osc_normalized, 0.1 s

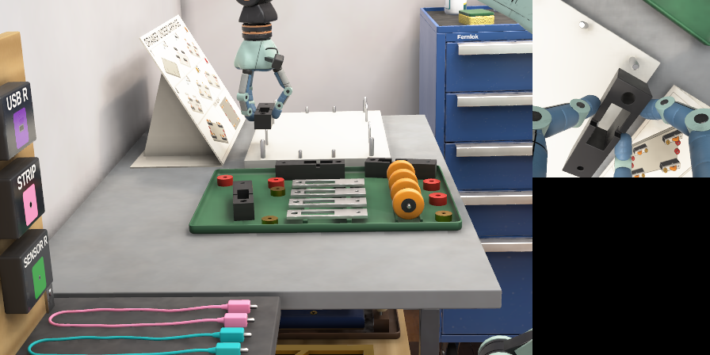R 602 -182 861, 1 0 -100, 99 12 1, 40, tips 0 -31 146, 22 15 145, -21 15 145. Base. Camera 243 1546 1238, 19 -94 -28, -98 -19 -4

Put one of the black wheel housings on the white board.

[-0.001, 0.015, -0.004, 0.000, 0.000, 0.000, 0.65, 0.000, 0.000, 0.000, 0.000, 0.000, 0.000, 0.000, 0.000, 0.000, 0.000, 0.000, 0.000]
